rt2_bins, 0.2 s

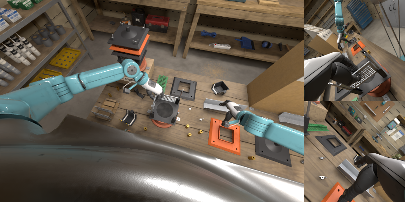R 428 -298 153, 7 1 -100, 99 9 7, 96, tips 15 -12 123, 21 106 124, 4 106 125. L 391 85 207, 0 -6 -100, -6 100 -6, 0, tips 15 -39 124, 25 -53 126, 6 -54 125. Base. Camera 89 18 758, 45 13 -88, 27 -96 0

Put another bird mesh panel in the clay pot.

0 128 128 128 128 128 128 0 128 128 128 128 128 128 128 128 128 128 128 119 128 128 128 255 128 128 128 128 128 128 128 128 128 128 128 128
